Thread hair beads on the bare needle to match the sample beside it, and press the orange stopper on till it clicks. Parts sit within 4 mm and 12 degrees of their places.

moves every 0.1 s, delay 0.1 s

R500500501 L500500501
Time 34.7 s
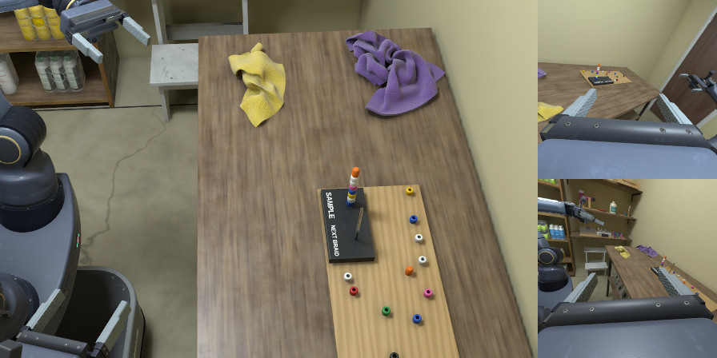C553 R437725366535514593591473470110e345747317 L434722497572512431436472429110e316717520

B504498495
B513494482
B526489465
B537483449
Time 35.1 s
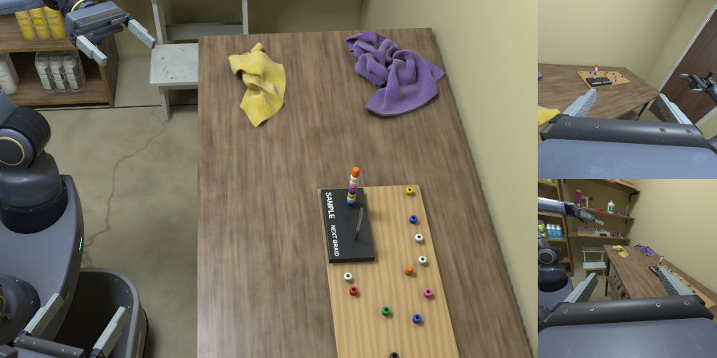C553 R437725362538514591590473467110e344747316 L439721493569511429433472431110e320717520

B545479439
B549477433
B549477433
R500499500 B545478438
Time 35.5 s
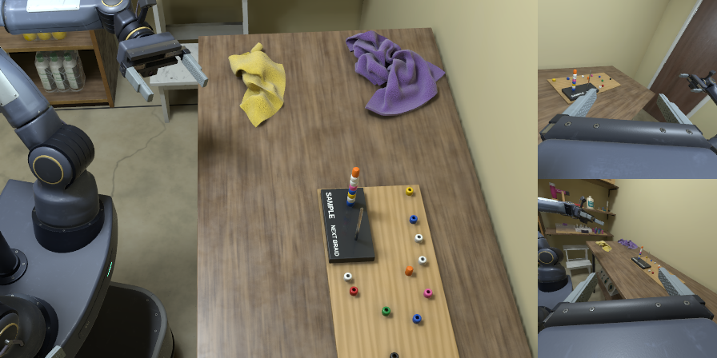C553 R441725337554514583583473451110e341747310 L465722466555512417422472444110e350717515

B538482448
B526488464
B513494481
hold
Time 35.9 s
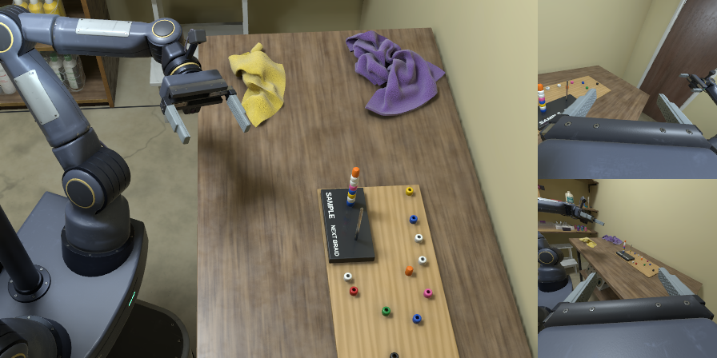C553 R440725318564514575576473440110e336747304 L482722442544512411415472455110e377717505

hold
hold
hold
hold
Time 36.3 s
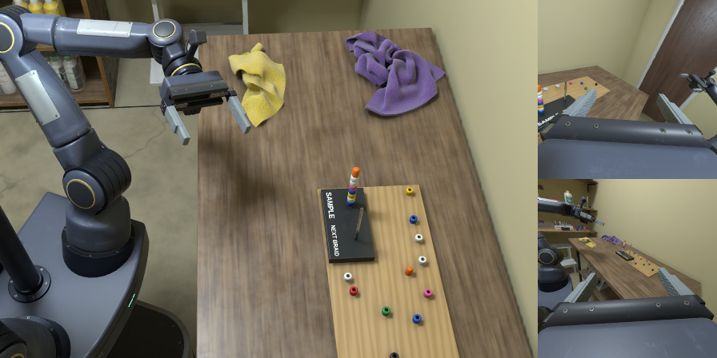C553 R439725318565514575575473440110e335747304 L481722442543512411415472455110e378717505

hold
hold
R500497501 L500497501
R500492501e500492500 L500492501e500492500
R500484501e500484500 L500485501e500484500
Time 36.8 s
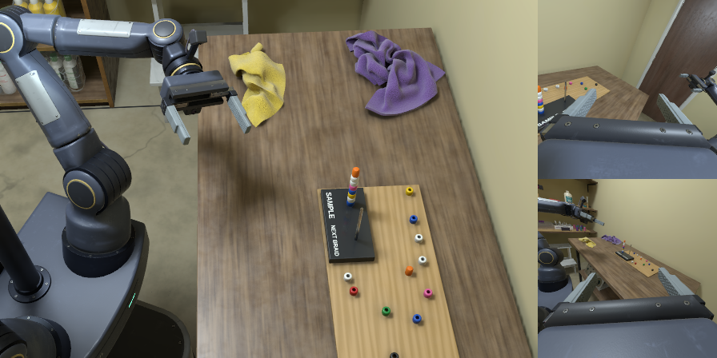C553 R439724318565514575575473440110e336747304 L481721442543512411415472455110e378717505

R500477500e500478500 L500478501e500478500
R500474500e501476500 L500474500e500478499
R500473501e501476501 L500473500e500478499
R500476501e501477500 L500476501e500478500
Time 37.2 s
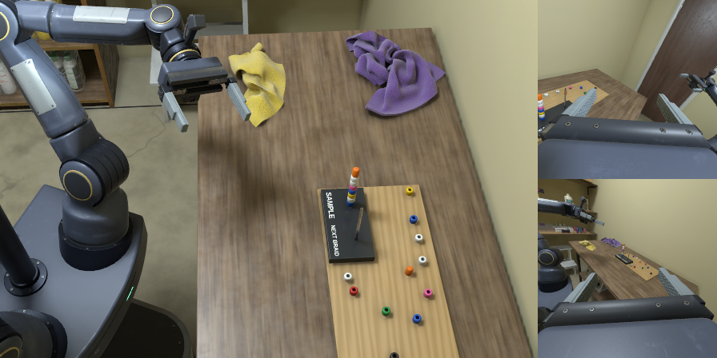C553 R439715318565514575575473440110e336739304 L481711442543512411415472455110e378709504

R500479501e500479500 L500479501e500479500
R500479501e500479500 L500479501e500479500
R500479501e500479500 L500479501e500479500
R500480501e500480500 L500480501e500479501
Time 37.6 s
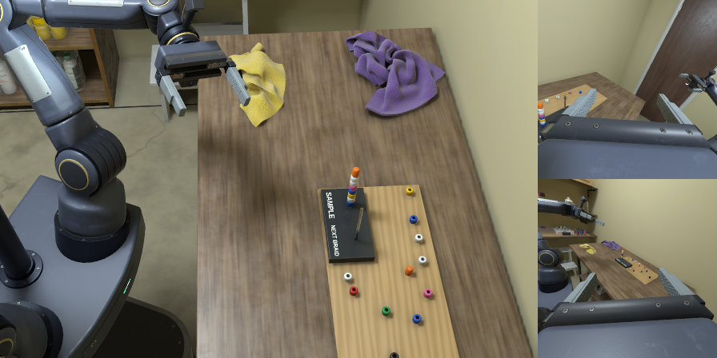C553 R439705318565514575575473440110e336729304 L481702442543512411415472455110e378700504

R500480501e500479500 L500480500e500479500
R500478500e500479500 L500479500e500479500
R500478500e500479500 L500479501e500479500
R500482501e499481499 L500482501e500479501
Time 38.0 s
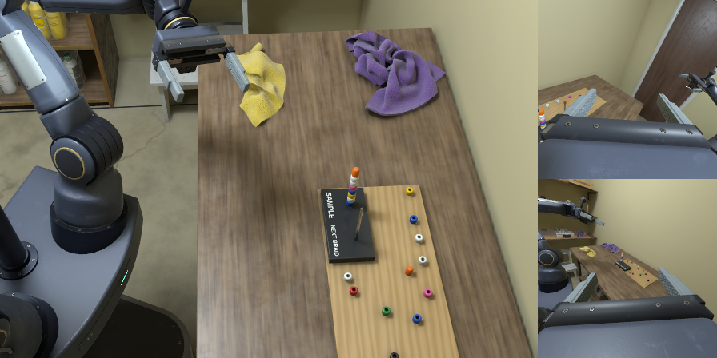C553 R439697318565514575575473440110e336721304 L481693442543512411415472455110e378691504

R500488501e498485499 L500487501e500481501
R500494501
hold
hold
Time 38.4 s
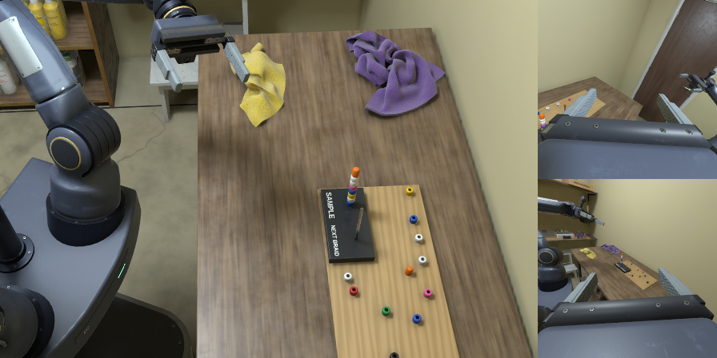C553 R439693318565514575575473440110e336714304 L481689442543512411415472455110e378684505

hold
hold
L507497499500499499500
L516494496501497497491
L529491492502495495500
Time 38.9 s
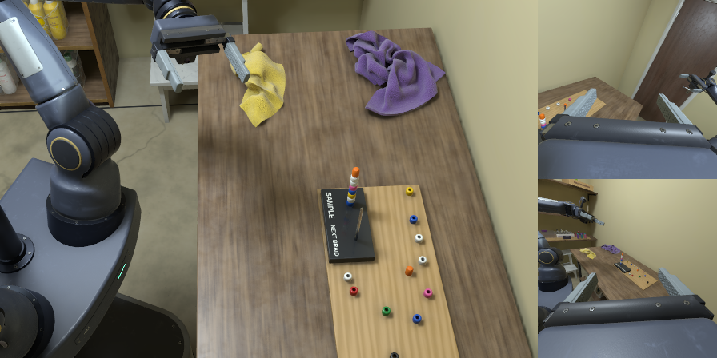C553 R439693318565514575575473440110e336715304 L482689442544512411415473455110e379684505

L539488488503493494484
L548488485503492493500
L552488483503491493487
L555490480503490493500
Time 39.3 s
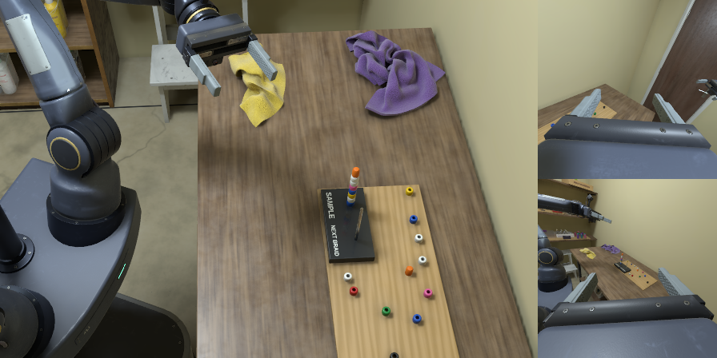C553 R439693318565514575575473440110e336715304 L497685437552511415418481447094e390678503

L554493479503490493492
L553497478503491494500
L553501477503490495491
L552505476503490497500
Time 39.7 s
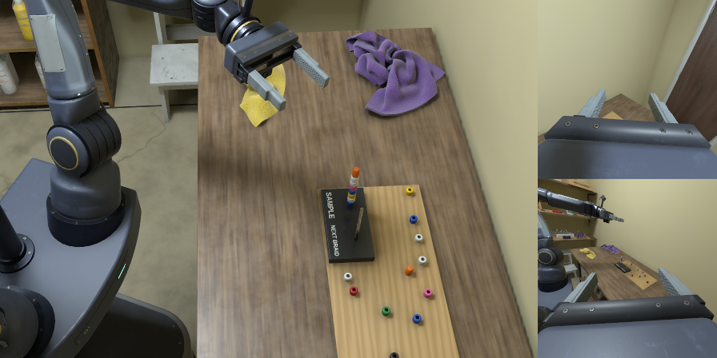C553 R439693318565514575575473440110e336715304 L520682428564510424424492436078e408672498

L551509476504490498492
L550515476504490499500
L546519476503490500491
L544525477504490502500
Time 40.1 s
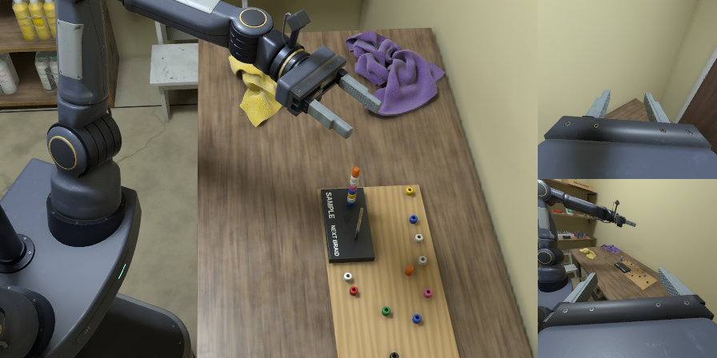C553 R439693318565514575575473440110e336715304 L541686417574512434433498425061e427669488

L542530478504490503492
R499499501 L539535479504490505500
L536541480504491507493e537509467
L530543481505492508500e531510466
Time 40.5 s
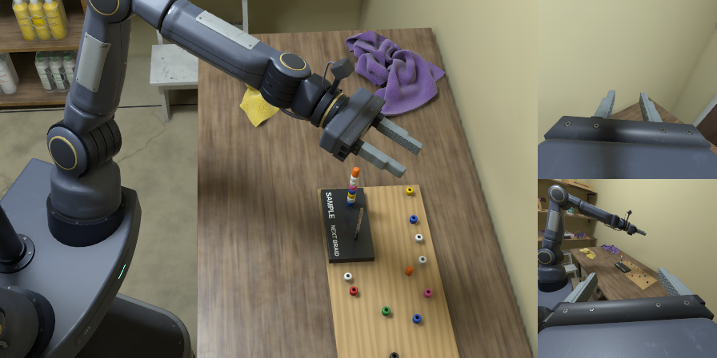C553 R439693318565514575575473440110e335715304 L559699407582519445444500417044e444671477

L526547482505492509493e532513470
L522550485506492510500e533518478
L518553486506493511500e533521482
L513554487505494511500e531521483
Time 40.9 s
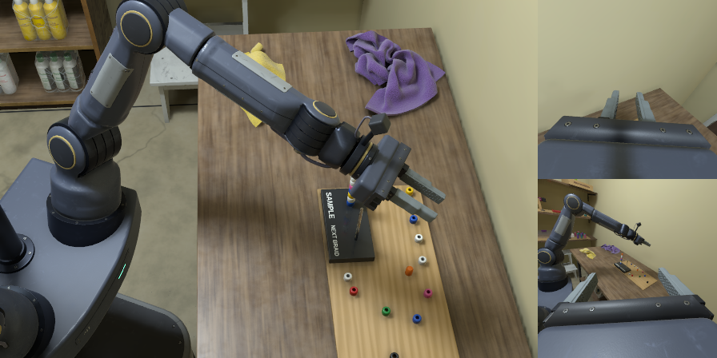C553 R439693318565514575575473440110e335715304 L571719398584534457454500411030e458676464

L510556487505495512500e529523483
L506558488506495513500
L502557489506496513500
L499557490505497513500
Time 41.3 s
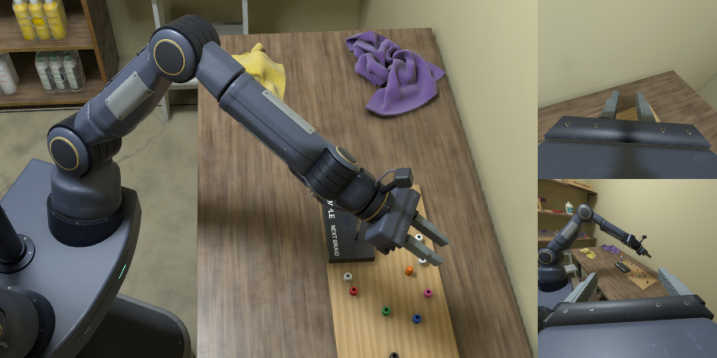C553 R439693318565514575575473440110e335715304 L575743392579551467461500408030e470686457

L496557491505498514500
L494553492505498513500
L494544494504498511500
L494533495503499509500
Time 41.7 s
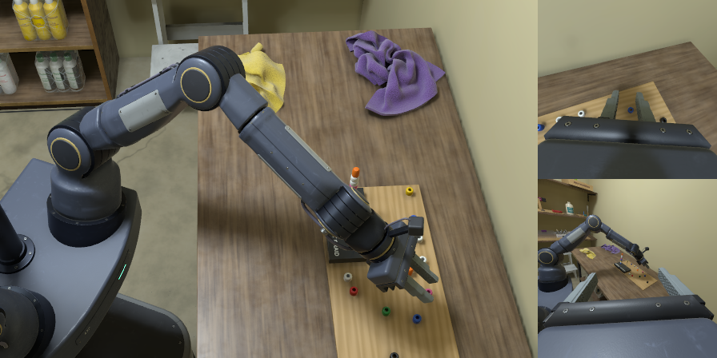C553 R439693318565514575575473440110e335715304 L574766388569568474465500406030e480697452

L495523498502500506500
L496512499501500503500
L498504500
hold
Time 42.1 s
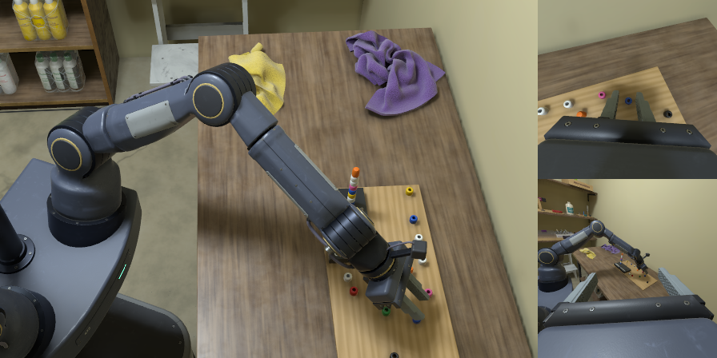C553 R439693318565514575575473440110e335715304 L572777386562575477466500406030e483702449

hold
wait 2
L499499502
L499498503
hold
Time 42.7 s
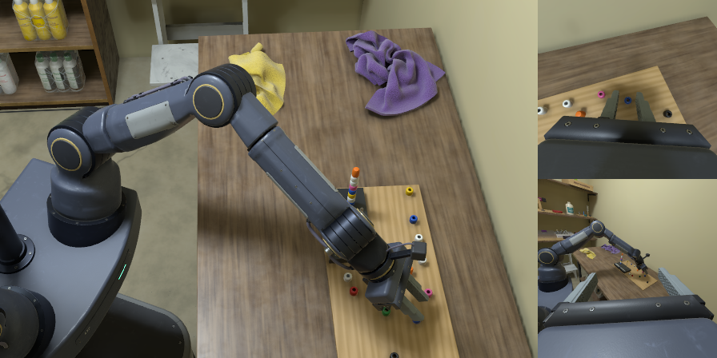C553 R439693318565514575575473440110e335715304 L572777386562575478466500406030e483702449

hold
L499500501500500501500
hold
L500501500
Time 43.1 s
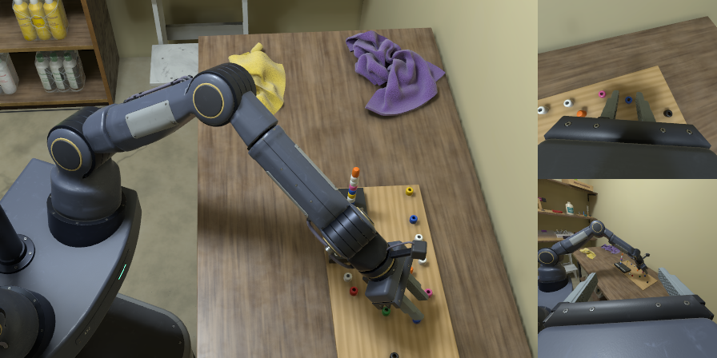C553 R439693318565514575575473440110e335715304 L572777387562576478466500406030e483702450

L501505498
L501511497
L502516497
L502516498
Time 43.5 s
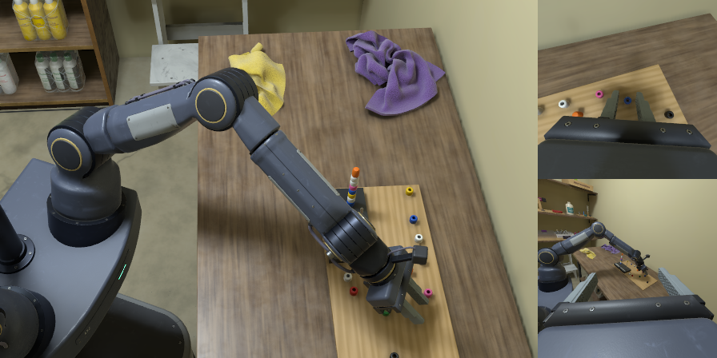C553 R439693318565514575575473440110e335715304 L573781385561576478466500406030e484704449

L501513500
L500509501
hold
hold
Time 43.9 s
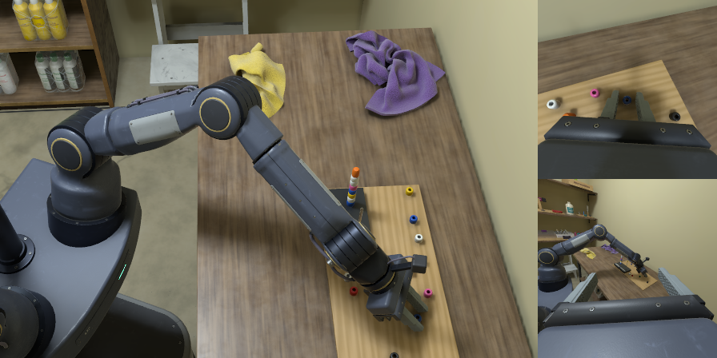C553 R439693318565514575575473440110e335715304 L574786385561576478466500406030e486707447

L499499501500500500479
hold
L499499501
hold
hold
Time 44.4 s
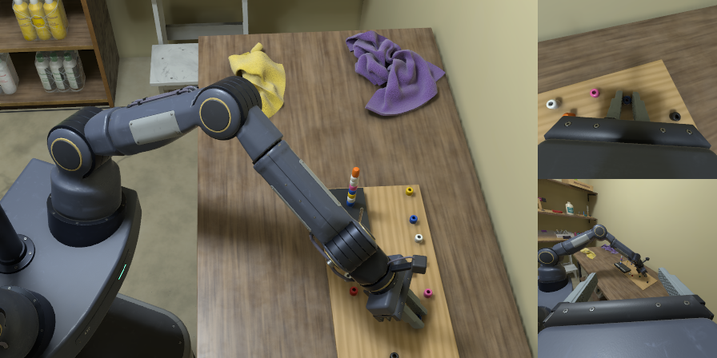C553 R439693318565514575575473440110e335715304 L573786385561576478466500406014e486707447

hold
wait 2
L496494503
L492487505
L485475510
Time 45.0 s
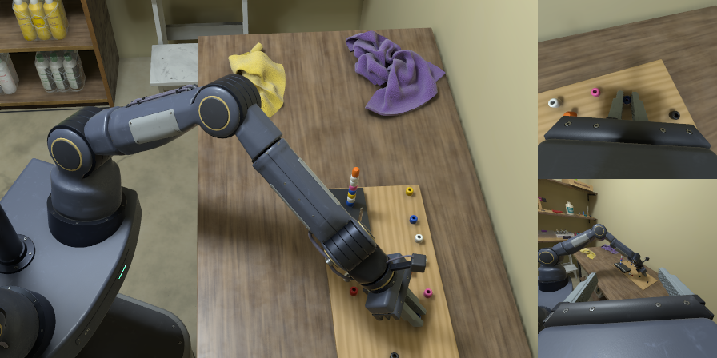C553 R439693318565514575575473440110e335715304 L573785385561576478466500406014e485707447

L479468517500499500500
L476463527
L476465535500498500500e474465527
L477467542500498500500e472467531
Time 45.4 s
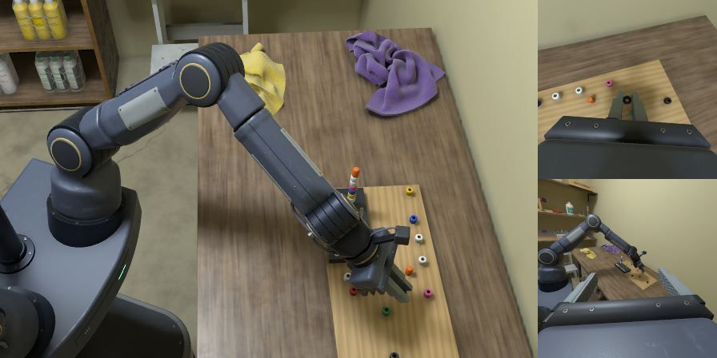C553 R439693318565514575575473440110e335715304 L564772393562575478467500406014e478695454

L478469545500498500500e471472533
L479472547500498501500
L480472545500497501500
L480475543
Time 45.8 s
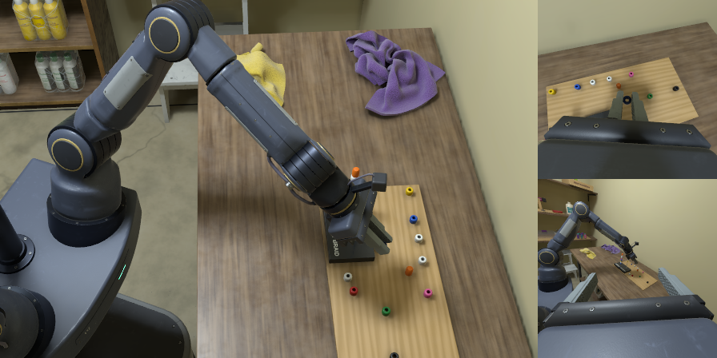C553 R439693318565514575575473440110e335715304 L556759411563575480470500405014e466683468

L481481539
L487491527500499500500
L492497517
L495501508
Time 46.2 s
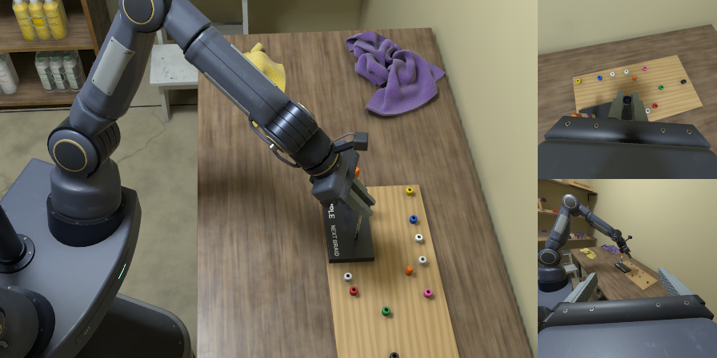C553 R439693318565514575575473440110e336715304 L549753425563575481472500404014e455677478

L497501506
L498499503
L499499502
L499499501
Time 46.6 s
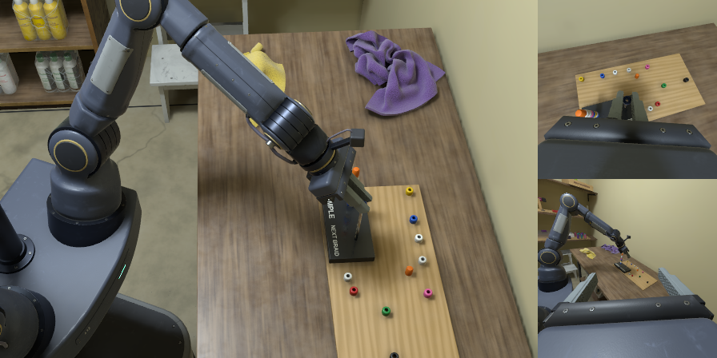C553 R439693318565514575575473440110e336715304 L548753427563575482472500404014e454676480

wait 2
L499503501
L499507501
L499514501
L500522501
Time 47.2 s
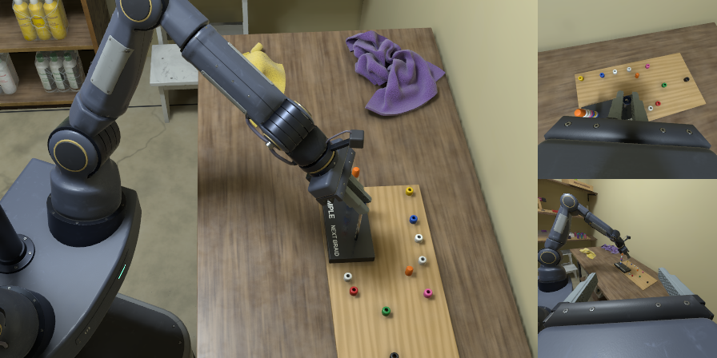C553 R439693318565514575575473440110e336715304 L548754427563575481472500404014e454676479

L500533501
L499541501
L499544501
L499540501
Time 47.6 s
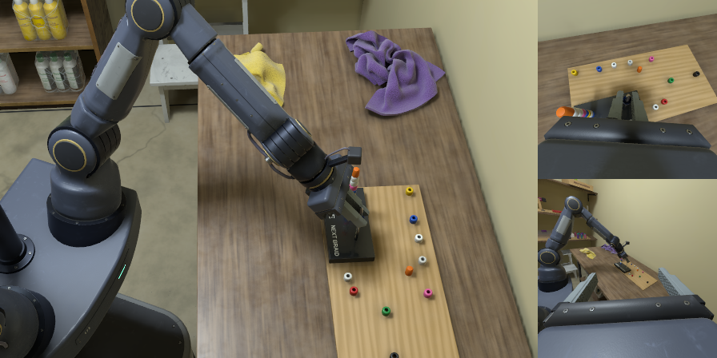C553 R439693318565514575575473440110e336715304 L548767427563575482472500404014e459678475

L499531501e511504473
L499519500500500500515e506502478
L499508501
L499502501
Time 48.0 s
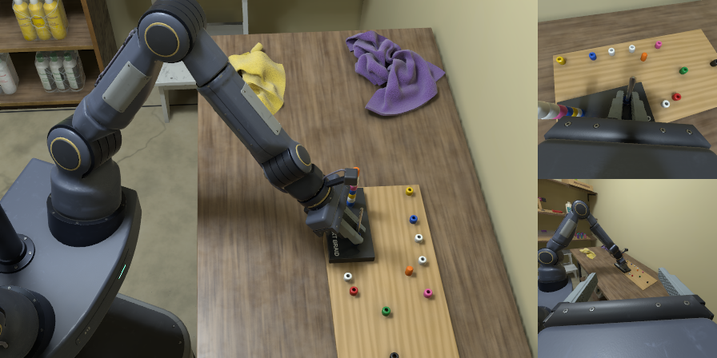C553 R439693318565514575575473440110e335715304 L548781427563575481471500404014e464680465

L499500501
hold
hold
hold
hold
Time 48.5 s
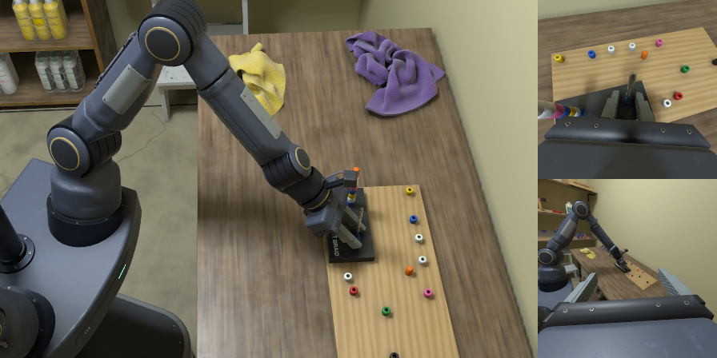C553 R439693318565514575575473440110e335715304 L548781427563575482472500404029e464680464

L498493502
L495484502
L492471504500499500500
L489459504
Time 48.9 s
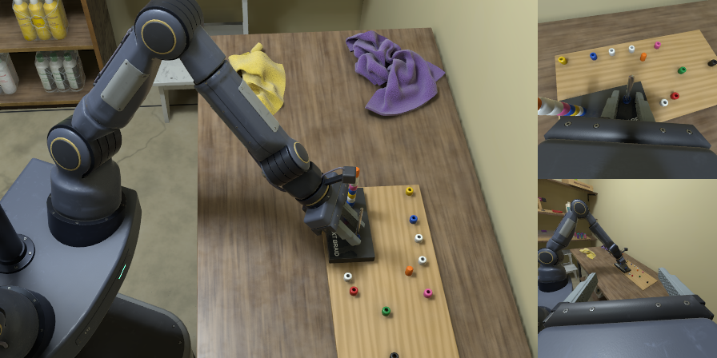C553 R439693318565514575575473440110e335715304 L547777427563575482472500404029e462679467

L486450505500498500500
L487448504500498500500
L499456499500494500500
L515467493500490500500
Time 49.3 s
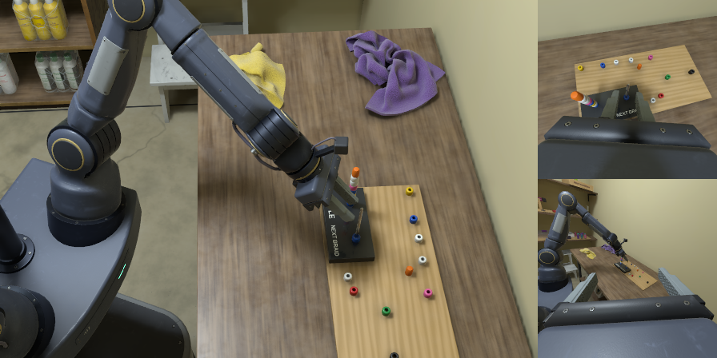C553 R439693318565514575575473440110e336715304 L542757428564575484475500403029e451674478

L532488484500486501500
L544504481500484500500
L549515479500483500500
L548519481500484499500
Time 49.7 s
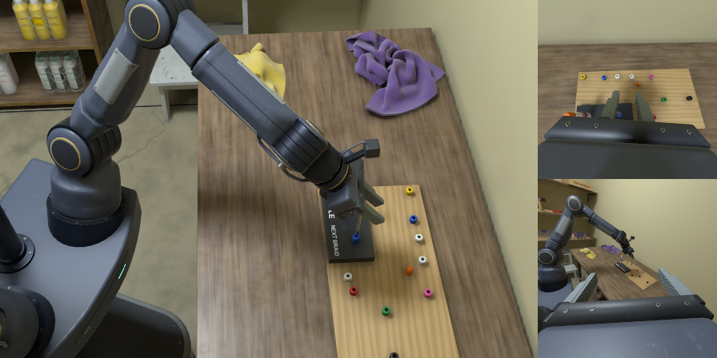C553 R439693318565514575575473440110e336715304 L557754421565576497495500400029e459677470

L542529487500488499500
L535539493500493499500
L528545500
L521541503
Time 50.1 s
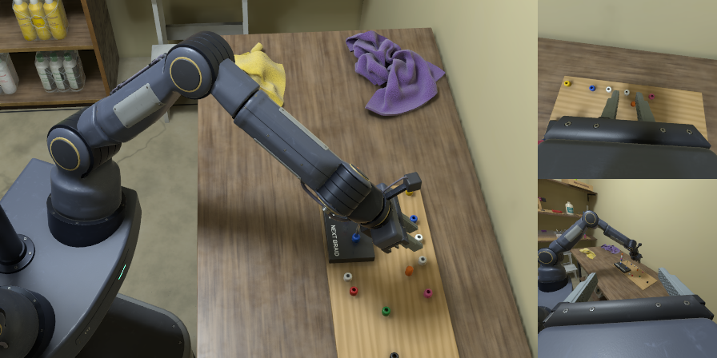C553 R439693318565514575575473440110e335715304 L573767416564576507510501400029e475690455

L514532504
L508519502
L504508502
L502503502
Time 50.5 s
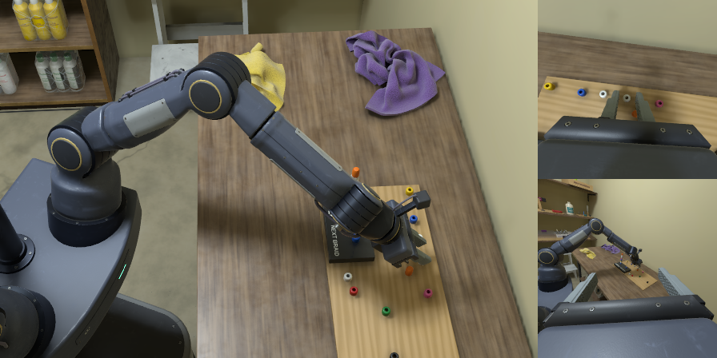C553 R439693318565514575575473440110e335715304 L578779416565576507510501400029e481699451

L500501501
hold
hold
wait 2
L502506502
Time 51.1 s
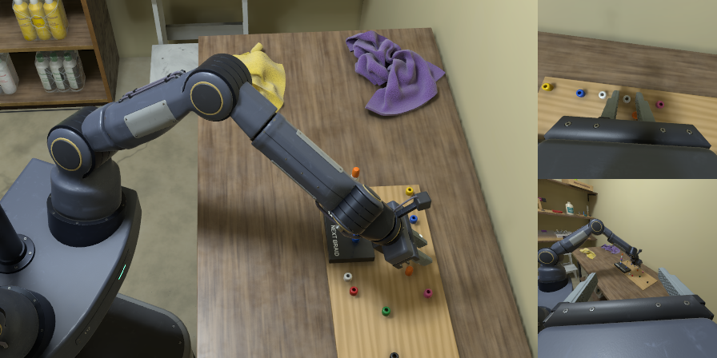C553 R439693318565514575575473440110e335715304 L579779417565576507510500400029e482700451

L504512502
L504516502
L502513501
L500508501e502504494
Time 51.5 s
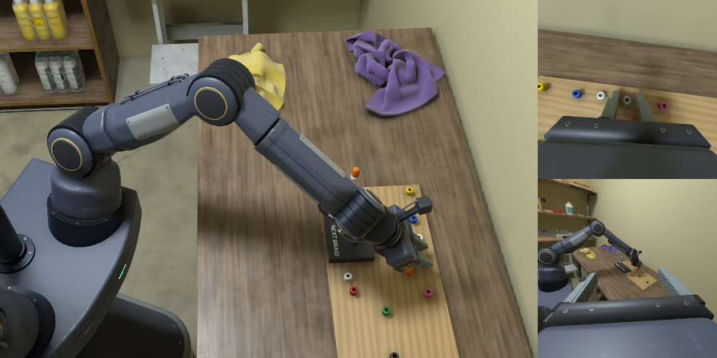C553 R439693318565514575575473440110e335715304 L580784417565576507510501400029e483702450

L500502501
hold
L499499501499499500480
L499499501
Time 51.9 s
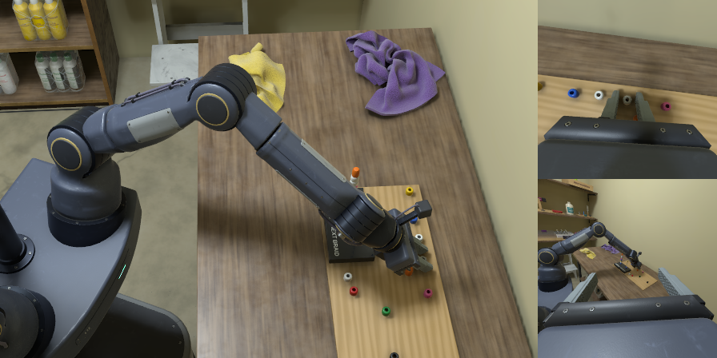C553 R439693318565514575575473440110e335715304 L581786417565576507510501400029e484703449

L499499501500500500500
hold
hold
hold
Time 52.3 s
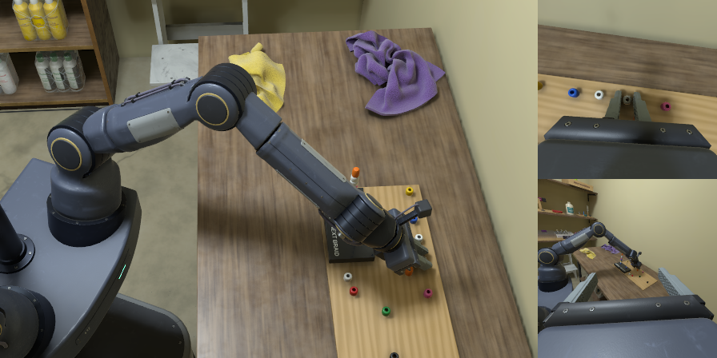C553 R439693318565514575575473440110e335715304 L580786417565576507510500401015e484703449

hold
L500500501500500500494
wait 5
L499501501
hold
hold
L498495501
L496487500
L494472500
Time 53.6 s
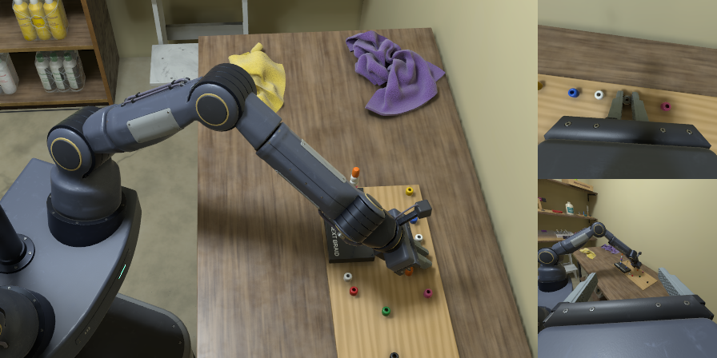C553 R439693318565514575575473440110e335715304 L580786417565576507510500401015e484703449

L491461500500501500500
L489453500
L486449501500502500500
L480449504499504500500
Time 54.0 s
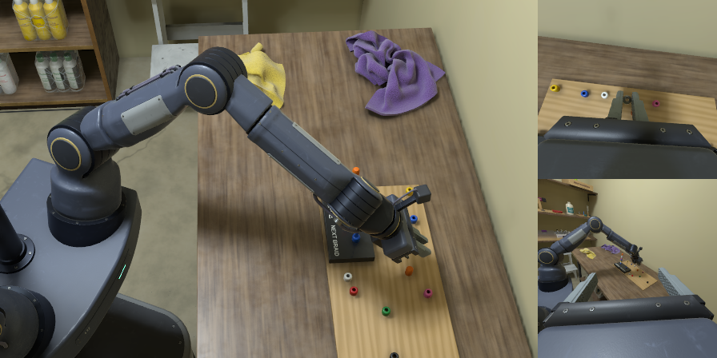C553 R439693318565514575575473440110e335715304 L577772416565576506509501400015e479696453

L472456508500507500500
L464471514500510500500
L457484519500513500500
L456495521500513501500
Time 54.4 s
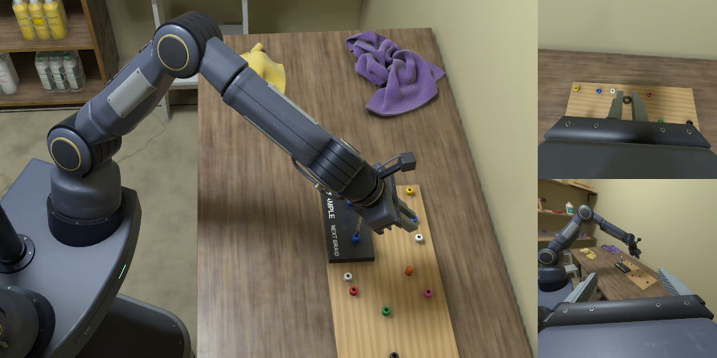C553 R439693318565514575575473440110e335715304 L566754419566575500500500400015e468684463

L460499518500510501500
L471502512500506501500
L482502508
L491502504
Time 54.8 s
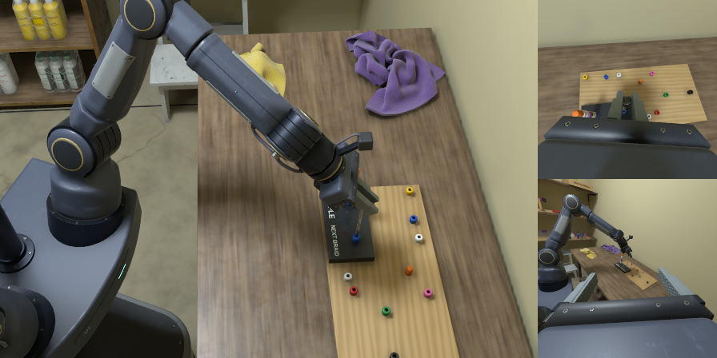C553 R439693318565514575575473440110e336715304 L551752426565576491485501401015e456676475

L496501503
hold
hold
hold
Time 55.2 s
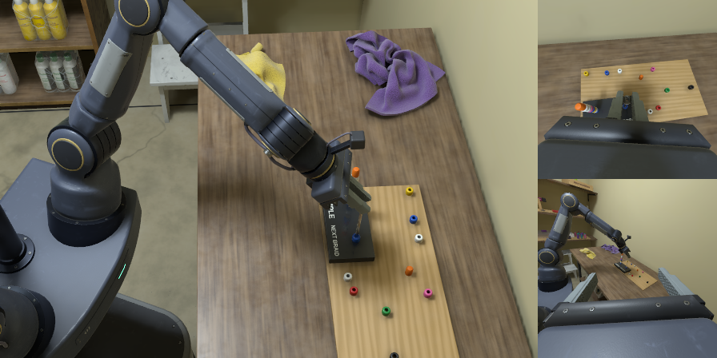C553 R439693318565514575575473440110e336715304 L548753427564576490485500401015e454675476

L500502501
L499506501
L499513502
L499518501
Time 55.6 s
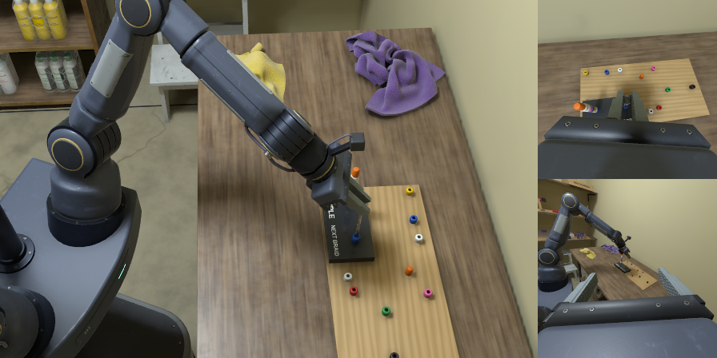C553 R439693318565514575575473440110e335715304 L548755427564576491485501401015e455675476

L500528501
L499536501e513505484
L499539501
L499536501
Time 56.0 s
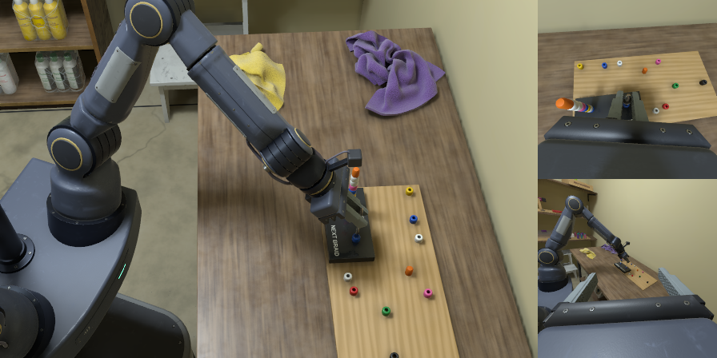C553 R439693318565514575575473440110e335715304 L548768427564576491485501401015e458677472

L499526501
L499517501499500500514
L499507501
L499502501
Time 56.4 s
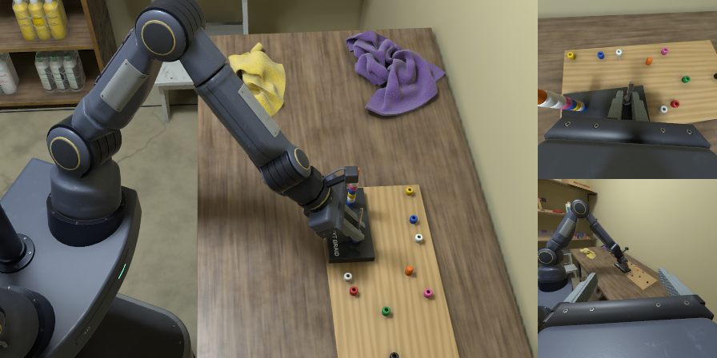C553 R439693318565514575575473440110e335714304 L548778427564576490485500401015e463680466

hold
hold
hold
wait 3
L500499501
